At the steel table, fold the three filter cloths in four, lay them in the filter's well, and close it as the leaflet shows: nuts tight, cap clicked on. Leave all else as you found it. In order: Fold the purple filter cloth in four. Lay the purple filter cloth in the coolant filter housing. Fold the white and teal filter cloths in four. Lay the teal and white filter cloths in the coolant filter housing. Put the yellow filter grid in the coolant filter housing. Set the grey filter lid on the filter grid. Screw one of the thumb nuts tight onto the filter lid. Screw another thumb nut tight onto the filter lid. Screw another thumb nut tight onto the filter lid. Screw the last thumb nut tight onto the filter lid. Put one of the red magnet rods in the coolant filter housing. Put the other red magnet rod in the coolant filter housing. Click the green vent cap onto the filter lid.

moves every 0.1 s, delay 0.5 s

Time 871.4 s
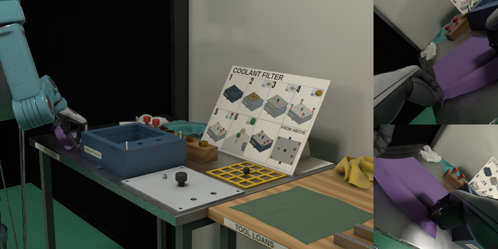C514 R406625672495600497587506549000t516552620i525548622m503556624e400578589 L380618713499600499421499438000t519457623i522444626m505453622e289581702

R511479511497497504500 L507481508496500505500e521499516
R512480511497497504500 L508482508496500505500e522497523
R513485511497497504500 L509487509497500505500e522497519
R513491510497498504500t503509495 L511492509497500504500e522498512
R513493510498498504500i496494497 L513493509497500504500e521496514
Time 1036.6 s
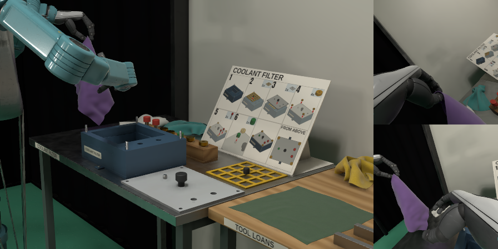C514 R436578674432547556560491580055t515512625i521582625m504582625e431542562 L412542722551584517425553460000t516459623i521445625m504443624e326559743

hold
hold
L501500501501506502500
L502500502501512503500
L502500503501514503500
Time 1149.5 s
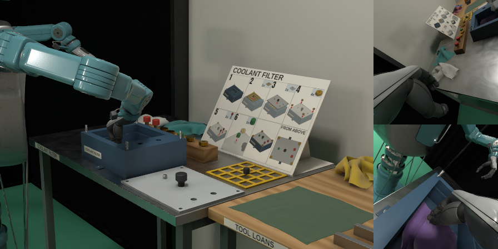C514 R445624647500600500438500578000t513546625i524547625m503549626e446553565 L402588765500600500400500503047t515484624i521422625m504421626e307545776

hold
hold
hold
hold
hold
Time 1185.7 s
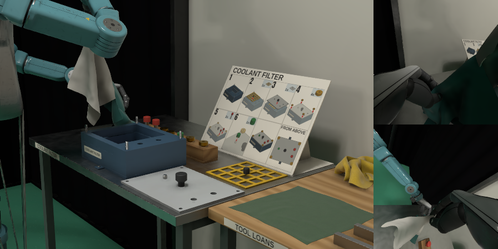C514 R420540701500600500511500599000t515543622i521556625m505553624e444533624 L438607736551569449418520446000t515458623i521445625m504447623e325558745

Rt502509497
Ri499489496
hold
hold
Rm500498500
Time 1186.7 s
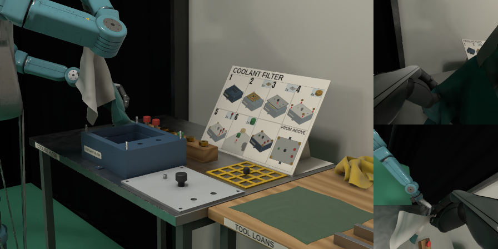C514 R420540701500600500511500599000t514544622i521557625m505553623e444533624 L438607736551569449418520446000t515458623i521445625m504447623e325558745

hold
Rm500498499
hold
hold
hold
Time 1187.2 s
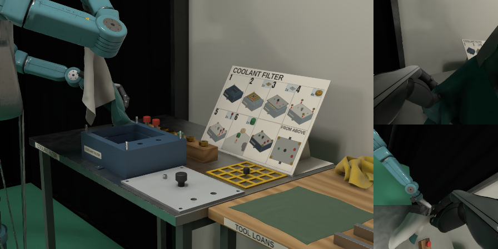C514 R420540701500600500511500599000t514544622i521556625m505553624e444533624 L438607736551569449418520446000t515458623i521445625m504447623e325558745

hold
hold
hold
hold
hold
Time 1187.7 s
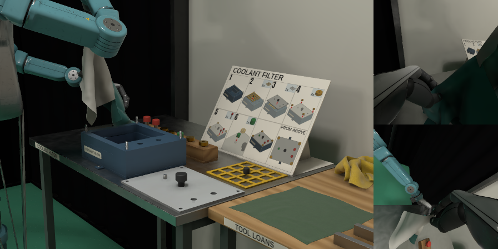C514 R420540701500600500511500599000t514544622i521556626m505552624e444533624 L438607736551569449418520446000t515458623i521445625m504447623e325558745

hold
hold
hold
hold
hold
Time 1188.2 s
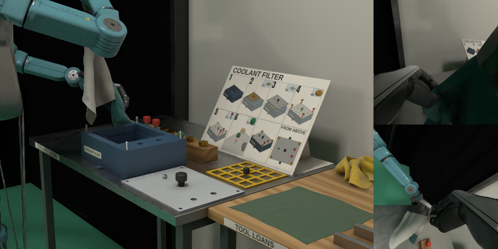C514 R420540701500600500511500599000t514545622i521556626m505552624e444533624 L438607736551569449418520446000t515458623i521445625m504447623e325558745

hold
hold
hold
hold
hold
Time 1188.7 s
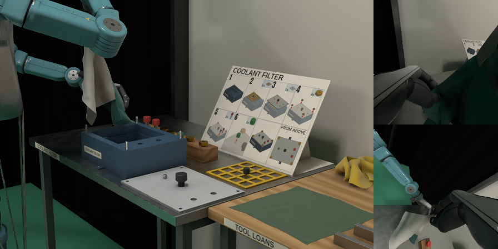C514 R420540701500600500511500599000t514545622i521557626m505552624e444533624 L438607736551569449418520446000t515458623i521445625m504447623e325558745

hold
hold
hold
hold
hold
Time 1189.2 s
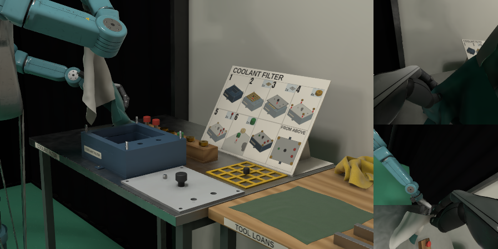C514 R420540701500600500511500599000t514545622i521557626m505552624e444533624 L438607736551569449418520446000t515458623i521445625m504447623e325558745

hold
hold
hold
hold
hold
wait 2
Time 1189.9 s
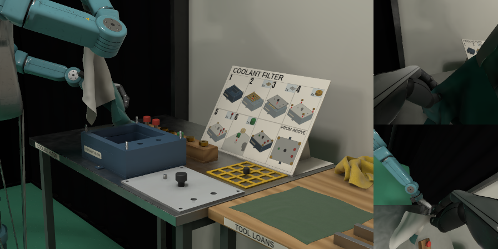C514 R420540701500600500511500599000t514545622i521557626m505552624e444533624 L438607736551569449418520446000t515458623i521445625m504447623e325558745

hold
hold
hold
hold
R501497498500500502500 L501501502501500500500
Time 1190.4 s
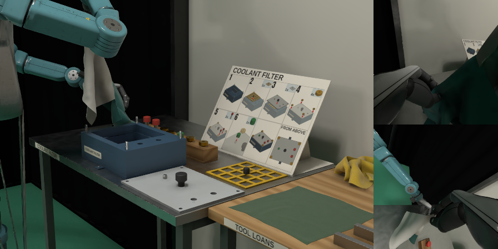C514 R420540701500600500511500599000t514545622i521556626m505552624e444533624 L438607736551569449418520446000t515458623i521445625m504447623e325558745

R501495497501500503500 L501502504502500499500
R501494496501501504500 L501502505502499499500
R501494496501501504500 L500503505502499500500
R501493495500500504500 L499504505502500500500
R501493495500500504500 L500505506502500500500
R501493496501500504500 L500506506502499500500
R501492496501500504500 L500506505503499500500
R501492495501500503500i499487495 L500505505
R501492495501500503500 L499505506502499501500
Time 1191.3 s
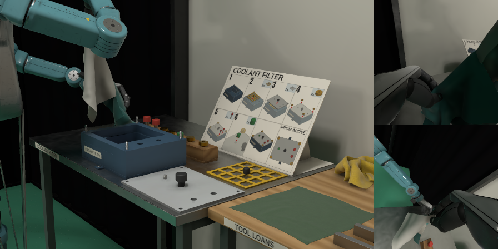C514 R420538700495600500512500599000t514545622i521557626m505552624e445533623 L439607737552570450419523446000t515458623i521445625m504447623e326558745

Rt503509497 L499505505
hold
R500500500
Rt501496503i501496501m500498502
Rt501497503
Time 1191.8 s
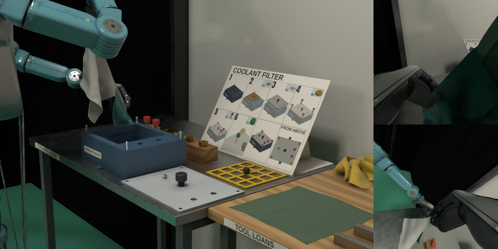C514 R421536698488599501512500599000t514546621i521558626m505553624e445533621 L440608740553571453419526447000t516458623i522445625m504446623e327557746

Rt501496502i501498500m500501501
Rt501507498i499492497m500497499
Rt501506498i499496498m500498499
Rt501505499
Ri500499500
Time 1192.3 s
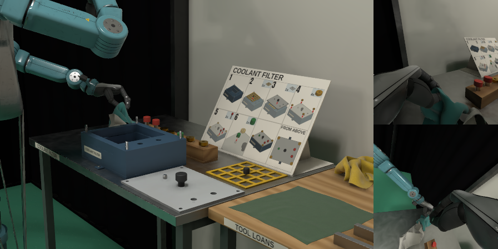C514 R421534697486599502512500599000t514545622i520554626m504553624e445533620 L439609741553572455419525447000t515458623i521445625m504447623e327557745

Rt501504499
Ri501500500
Rt501503499
hold
hold
Rt501503499
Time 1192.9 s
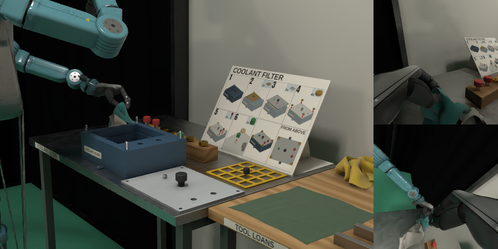C514 R421534697486599502512500599000t514541625i521549625m504551625e445533620 L439609741553572455419525447000t515458623i521445625m504447623e327557745

hold
hold
hold
hold
hold
hold
hold
hold
hold
hold
hold
hold
hold
Ri500500499
hold
hold
Rt501502499i500501500
hold
hold
Rt501503499
Rt501504499i500501500
hold
hold
hold
hold
Rt500503499
hold
hold
hold
hold
hold
hold
hold
Ri501502500
hold
hold
hold
Ri500502500
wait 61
Ri501502500
hold
hold
hold
hold
hold
hold
hold
hold
Ri500502500
hold
hold
hold
hold
hold
hold
hold
hold
hold
hold
hold
hold
hold
hold
hold
hold
hold
hold
hold
hold
hold
hold
hold
hold
hold
Ri500502500
Ri500502500
hold
hold
hold
hold
hold
hold
hold
hold
R504509498500498500500i501503501 L503498505504500499500
R508517496500497500500t500502499i501503500 L505496510507499498500
R511521495500497501500t500496499i501508501m500505500 L507495513508497498500
R511521495500497500500t500497499i501508501m500503500 L507496513508497498500
R510521495500496500500t500492500i501512501m500508500 L506497513509497499500
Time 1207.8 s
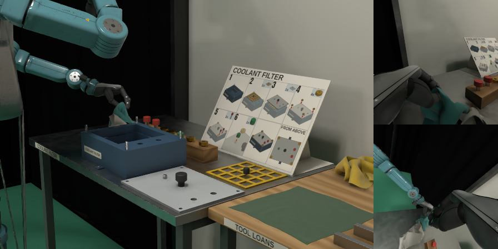C514 R421534697486599502512500599000t513541624i522549625m504550625e445533620 L439609741553572455419525447000t515458623i521445625m504447623e327557745

R510521496500496500500t501497500i500507500m500503500 L507496514509497498500
R510521495500497500500t501493501i499511500m500507500 L507497513508497498500
R510521495500497500500t501498501i499503499m500503501 L507495513509497498500
R510521495500497500500t501493500i499507499m500508500 L507496512509498498500
R510521495500497500500t500498500i500500499m500503500 L507497513508498499500
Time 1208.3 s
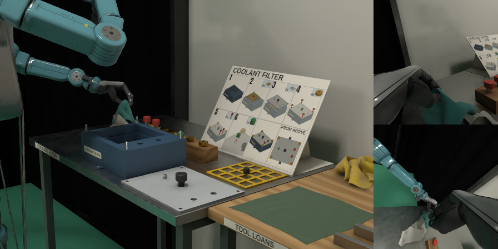C514 R425543695486599501507500600000t514538623i522553626m504554625e445537614 L442607747556575466422535448000t515458623i521445625m504447623e328559743

R510521496500496500500t500493500i500506500m500507500 L507495513508497498500
R510520495500496500500t500498500i500502500m500503500 L506496512508497498500
R510520495500497500500t501493500i499507500m500508500 L504498507505498499500
R510519496500497500500t501489500i499510500m500511500
R506513497t500488500i500511500m500511500
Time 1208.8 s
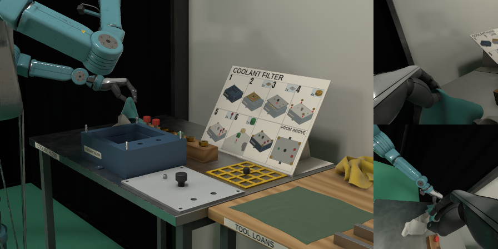C514 R430553693486599500501500600015t514532624i522562626m504561625e443543607 L445606754559578479425544450000t515458623i521445625m504447623e331561738

R502505499t500492500
hold
hold
Rm500501500
hold
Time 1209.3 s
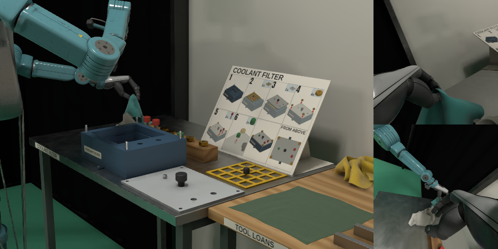C514 R436565690485599499494500600037t515521624i521573626m504573625e442546602 L448604759561578490428550452000t515458622i521445625m504447623e334562736

R500507506500500499500t500504500i500498500m500499500
R500521515500500497500t500508499i500495499m500497499
R501532522500500496500t500504500i500496500m500496500
R501535525501500496500t500504500i500496500m500498500
R501535525501500496500t500499501i500499501
R500535525501500496500i500499500
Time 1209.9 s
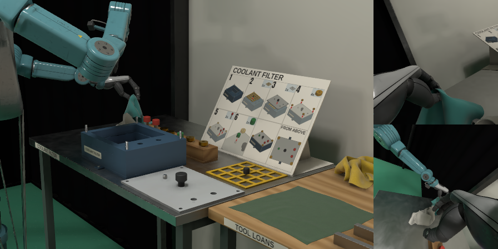C514 R436566690486599499494500600048t515515624i521578626m504578625e441546601 L448604759561578490428550452000t515458622i521445625m504447623e333562736

R501534525500500496500t500505499i500496499m500498500
R501534525500500495500t500502500i500496500
R501535524501500495500t500505500i500495500m500496500
R501535524501500496500m500496500
R500534521501500497500t500504500i500497500m500496500
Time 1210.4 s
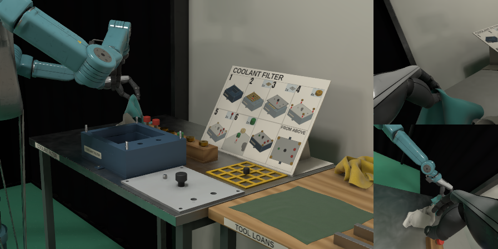C514 R437581701491600499494500600038t515521624i521573626m504575625e437552609 L448604759561578490428550452000t515458622i521445625m504447623e334562736

R500532517t500502500m500496500
R500531512t500499500m500498500
R499530510t500505499i500496499
R499530510t500502500i500499500m500499500
R500531511t500503500i500498500
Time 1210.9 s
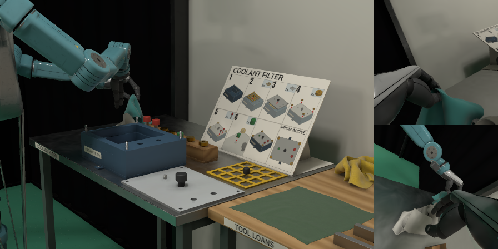C514 R437601715499600500493500600029t515525624i521568625m504571625e431556620 L448604759561578490428550452000t515458622i521445625m504447623e334562736

R500525508t500507498i499495499m500497499
R500516504t500499500i500499500m499500500
R500510501i500502500m500498500
R500507500t500496501m500499501
R500507499
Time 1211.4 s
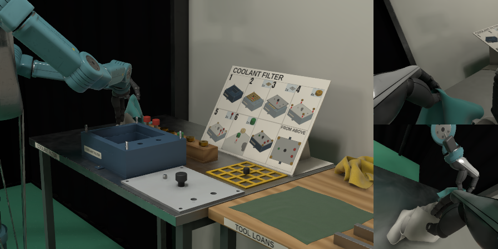C514 R437616721500600500494500600023t515529624i521564625m504568625e425559628 L448604759561578490428550452000t515458622i521445625m504447623e334562736

R500508500
R500507500
hold
hold
hold
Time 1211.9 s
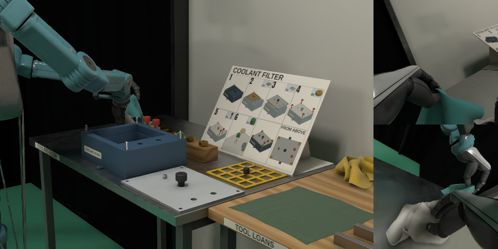C514 R437625723500600500494500600022t515529624i521565625m504566625e421559633 L448604759561578489428550452000t515458622i521445625m504447623e334562736

R500503499m500502501 L499493503t502487495i499511495m501502499
R500504499 L498486507
R500505499 L498482509
R500506499i500501501 L499482508m500503499
Rt499500501 L499483507
Rm499503501 L498483508
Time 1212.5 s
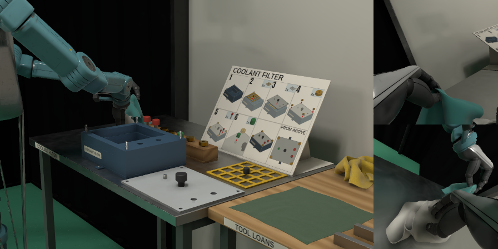C514 R437627724500600501494499600021t515528624i521565625m504564625e420559634 L448604759561578490428550452000t515458622i521445625m504447623e333562736

L498483509
Rm499503501 L499484508500501501500
L500489505
Ri500502500 L500496502500500500500
Rt500500499
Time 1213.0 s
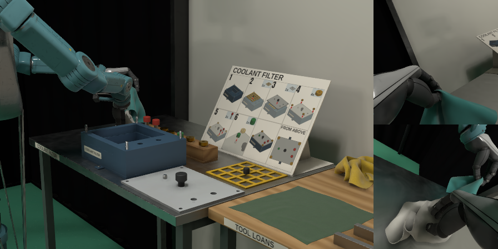C514 R437627724500600501494499600021t515528624i521564625m504564625e420559634 L447596762561578490428550453000t516457622i522445625m505446624e331561739

Rm501502501
hold
Ri500502501m501502502
hold
hold
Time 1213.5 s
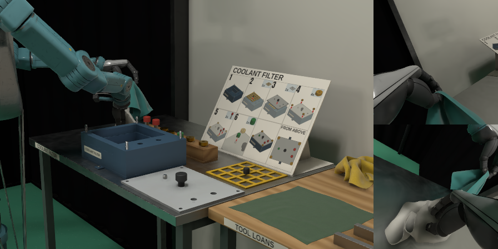C514 R437627724500600501494499600022t515528625i521565626m503565625e420559634 L446589765561579489427550453000t515458623i521445625m504447624e329559742

L501500501
L501500502
Rm500503501
L501500501
Rm499503501
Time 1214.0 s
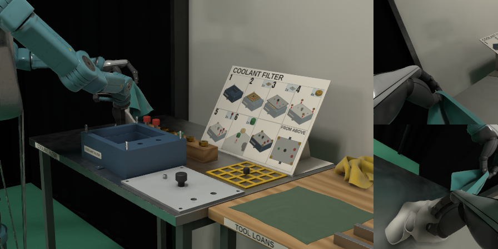C514 R437627724500600502494498600022t515528624i521565625m504565625e420559634 L446589765561579489427550453000t515458623i521445625m504447624e329559742

hold
hold
Ri501503500m500502502
Rt500500501
hold
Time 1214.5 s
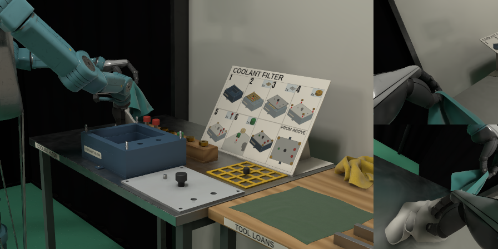C514 R437627724500600502494498600022t515528624i521565626m504566625e420559634 L446589765561579489427550453000t515458623i521445625m504447624e330559742

hold
Rm500502501
hold
hold
Rt500499500i500501501 L501492502
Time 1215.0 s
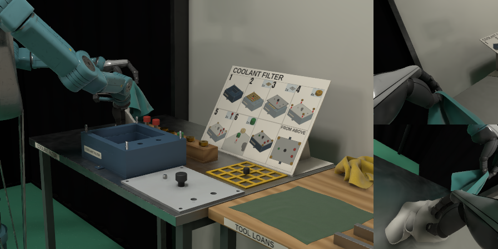C514 R437627724500600502494498600023t515528624i521566625m504566626e420559634 L446589765561578489427550453000t515458623i521445625m504447624e330559742

Rm500501501 L501486502
Rt500499499 L501489502i499511496
hold
Ri500501500
hold
Lt502485494
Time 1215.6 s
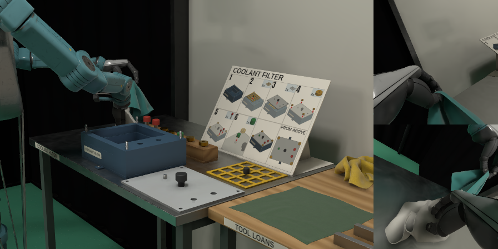C514 R437627724500600502494499600022t515529625i522566625m504566625e420559634 L446588765561579489427550453000t515458623i521445625m504447624e330559742

hold
hold
Ri499500500 L501492502
L501486503
L501488503
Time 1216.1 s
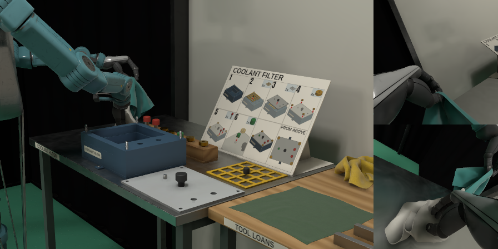C514 R437627724500600502494498600023t515528624i521566626m504565625e420559634 L447586766561579489427550453000t515459623i522446625m504447624e330558742

Rm500502501
Ri501499500
hold
hold
R499507497498500500500
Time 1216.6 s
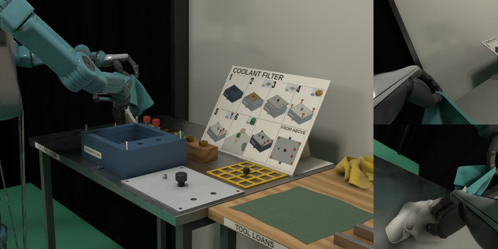C514 R437627724500600502494498600023t515528624i520566625m504565625e420559634 L447583766561579489427550453000t515459623i522446625m504447624e330558743

hold
Rm500502500
L501493502
Ri500498499 L501486503
Rt500501500m500499500 L501486503
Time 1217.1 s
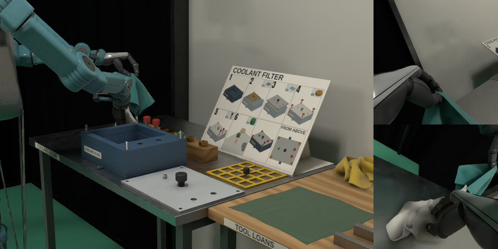C514 R437627724500600502494498600023t515528624i521566626m504566626e420559634 L447582766561579489427550453000t515459623i522446625m504447623e330558743

Rt500505499i500495499m500497499
Rt501509498i500493499m500496499
Rt501512497i500492498m500495498
Rt501507498i500495499m500497499
Rt500502500i500498500m500498500
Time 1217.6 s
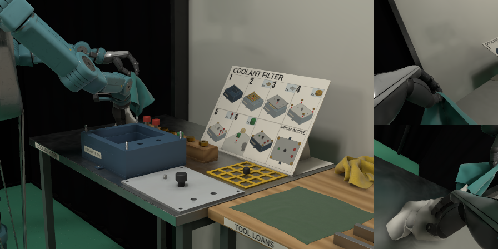C514 R437627724500600502494498600023t515528624i521566625m504567625e420559634 L447580767561578489427550453000t515459623i522447625m504447623e330557744

Rt500498501i500501501m500500501
Rt500496502i500502501
L501497500
Rt500497501m500500501 L501490501
Rt500497501i500502501 L501488502
